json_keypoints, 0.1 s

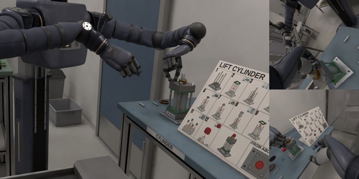R 495 -64 205, 12 70 -71, 99 -17 0, 11, tips 15 28 124, 15 65 125, 6 43 74, -10 40 66, -21 39 59. L 552 140 166, 25 -23 -94, 66 75 -1, 1, tips 15 -35 124, 16 -57 125, 7 -45 63, -10 -42 56, -22 -42 51. Base. Camera 1055 -956 427, -51 82 -26, 84 54 9
{"right": {"points": [481.1, -147.4, 289.5, 479.7, -61.0, 204.7, 510.6, -66.2, 204.7], "thumb": [14.7, 27.9, 124.4], "index": [15.0, 65.4, 125.0], "middle": [6.3, 43.1, 73.8], "ring": [-9.6, 40.1, 65.7], "little": [-21.0, 39.2, 59.5]}, "left": {"points": [522.3, 167.8, 278.6, 559.4, 148.3, 165.7, 545.4, 132.2, 165.8], "thumb": [14.6, -34.9, 124.3], "index": [16.3, -57.4, 125.2], "middle": [6.7, -45.2, 62.9], "ring": [-9.7, -42.4, 56.1], "little": [-21.9, -41.6, 50.8]}, "base": [0.0, 0.0, 0.000]}

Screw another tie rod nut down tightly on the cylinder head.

{"right": {"points": [480.2, -147.4, 290.0, 478.8, -60.9, 205.3, 509.9, -66.2, 205.3], "thumb": [14.8, 27.8, 124.4], "index": [14.9, 65.0, 125.0], "middle": [6.6, 43.4, 73.5], "little": [-21.6, 39.3, 59.5]}, "left": {"points": [514.0, 156.6, 282.3, 555.9, 150.0, 169.6, 548.2, 131.5, 169.6], "thumb": [14.6, -33.9, 124.3], "index": [16.3, -58.4, 125.2], "middle": [6.7, -45.3, 62.9], "ring": [-9.7, -41.4, 56.1], "little": [-21.2, -40.8, 51.4]}}
